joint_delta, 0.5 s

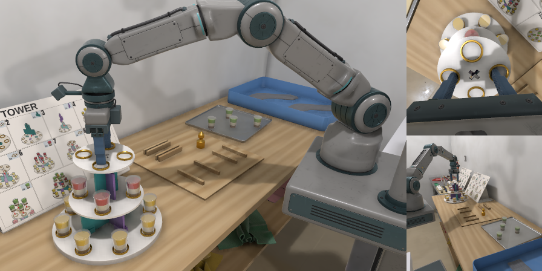R joints -43 51 -8 60 6 70 3, 569 413 225, -1 -2 -100, 55 -83 1, 69. Torso joints 579. Camera 30 962 630, 41 -81 -43, -88 -47 6

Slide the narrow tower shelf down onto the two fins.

R507523504478503519497490
